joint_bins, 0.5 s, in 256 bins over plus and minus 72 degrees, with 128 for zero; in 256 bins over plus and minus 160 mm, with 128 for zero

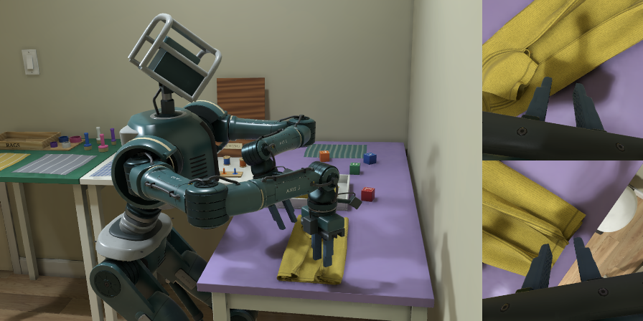R joints 95 45 -96 97 94 -88 8, 483 -212 842, 0 0 -100, 69 -72 -1, 31. L joints 88 7 -87 116 67 -99 60, 366 -46 856, 39 -2 -92, -66 -70 -26, 30. Torso joints 265. Base. Camera 646 -1453 1497, -26 92 -31, 96 26 -5

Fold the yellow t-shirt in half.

128 125 128 123 128 128 148 71 125 116 129 116 122 129 143 69 128 128 128 128
